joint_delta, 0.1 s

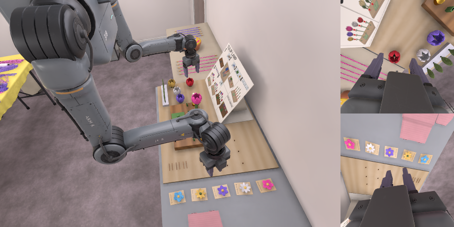R joints -6 4 -10 98 66 -93 13, 360 -279 211, 0 -1 -100, -93 -37 0, 29. L joints 1 6 30 77 -29 -80 -69, 385 436 148, 0 -1 -100, -93 -38 1, 71. Torso joints 717. Base. Camera 258 -642 928, -4 69 -72, 99 -8 -13

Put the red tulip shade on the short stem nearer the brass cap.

R501501500500500500500500 L506532507428534558517500 B500500500
